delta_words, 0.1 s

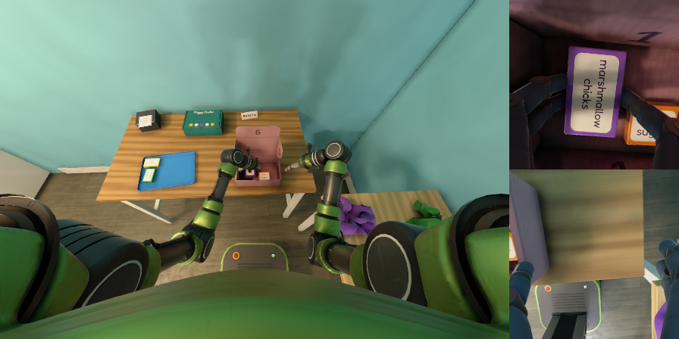R 232 728 408, -1 97 24, 100 0 3, 126, tips 0 -75 145, 12 74 147, -12 74 146. L -25 812 455, 0 96 28, 100 0 3, 50, tips 0 34 145, 12 -34 147, -12 -34 146. Base. Head 0 61. Camera 848, 0 87 49, 100 0 0

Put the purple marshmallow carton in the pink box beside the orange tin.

R right 0 close 1t500499500i500500500m500500500 L down 10 tipaway 0 close 14t500499500i500501500m500501500 E499500
